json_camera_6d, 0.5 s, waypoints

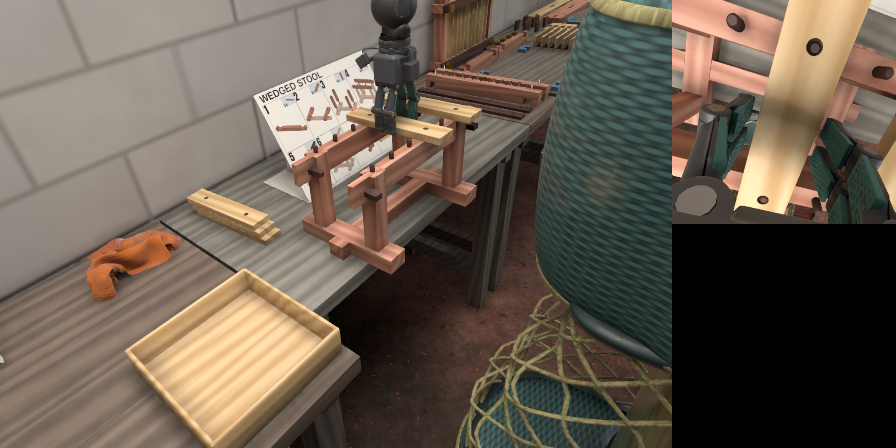R 132 -228 978, 10 80 59, 67 -49 56, 66. Base. Camera 1438, -10 -80 -59
{"arm": {"position": [0.132, -0.228, 0.978], "rotation": [-0.736, -0.335, 0.587, 0.669, -0.490, 0.559], "gripper": 0.066}, "base": [0.000, 0.000, 0.000]}

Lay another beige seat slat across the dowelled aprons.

{"arm": {"position": [0.088, -0.256, 0.959], "rotation": [-0.740, -0.334, 0.584, 0.666, -0.491, 0.562], "gripper": 0.066}, "base": [0.000, 0.000, 0.000]}
